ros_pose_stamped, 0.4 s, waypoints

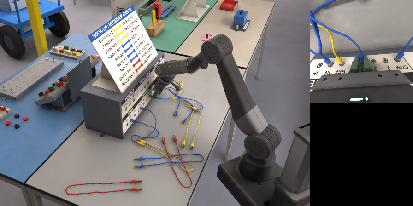R 684 200 70, 33 28 -90, -64 77 0, 14. Camera -656 863 1136, 72 -36 -60, -44 -90 0
pose: {position: {x: 0.6835, y: 0.2004, z: 0.0703}, orientation: {x: -0.333, y: 0.917, z: 0.076, w: 0.207}}
gripper: {position: 0.0138}

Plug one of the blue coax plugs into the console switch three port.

pose: {position: {x: 0.6953, y: 0.2095, z: 0.0699}, orientation: {x: -0.332, y: 0.917, z: 0.075, w: 0.208}}
gripper: {position: 0.0000}
